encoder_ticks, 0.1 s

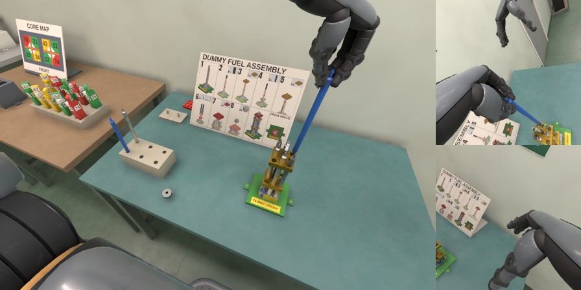R joints 7 126 22 112 132 -60 29, 503 -258 430, -5 26 -97, 99 17 0, 96, tips 17 -13 122, 29 106 123, 6 107 125, -18 107 121. L joints 157 65 -133 108 -28 38 170, 457 -27 413, 3 -9 -100, -64 76 -9, 0, tips 17 -38 123, 25 -59 125, 6 -51 124, -14 -43 56. Torso joints 568. Base. Head 22 47. Camera 124 30 562, 63 26 -74, 38 -93 0
2132,3478,2296,3318,3546,1361,2375,96,17,-13,122,29,106,123,6,107,125,-18,107,121,3833,2788,540,3282,1733,2483,3981,0,17,-38,123,25,-59,125,6,-51,124,-14,-43,56,568,0,0,2048,2300,2588

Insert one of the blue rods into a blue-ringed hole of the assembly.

2132,3478,2296,3318,3546,1361,2375,96,17,-13,122,29,106,124,6,107,125,-18,107,121,3820,2787,531,3308,1718,2446,3984,0,20,-47,120,24,-49,121,6,-52,124,-13,-43,56,569,0,0,2048,2299,2588
